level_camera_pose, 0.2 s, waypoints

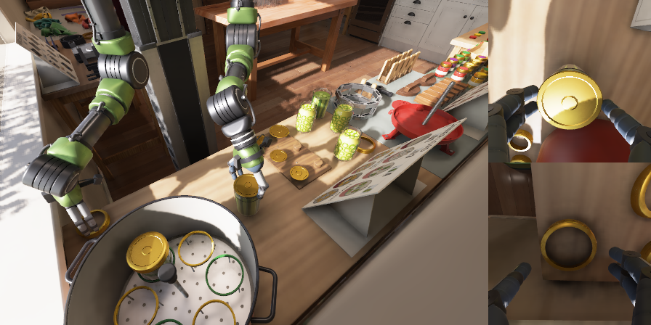R -483 583 335, -10 99 -9, 68 0 -73, 102, tips 0 -60 145, 12 59 147, -12 59 147. L 3 512 394, 0 100 0, 65 0 -76, 81, tips 0 50 146, 12 -48 147, -12 -48 147. Base. Camera 641, -1 73 68, 100 2 0
R379646334490599491568500427102t500500500i500500500m500500500 L501628349500600500565500424081t500500500i500500500m500500500 B500500500

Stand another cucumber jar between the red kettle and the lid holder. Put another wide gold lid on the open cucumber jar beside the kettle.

R379652335490599490569500427103t500499500m500501500 L501627349500600500565500424084t500502500i500498500m500498500 B499500500
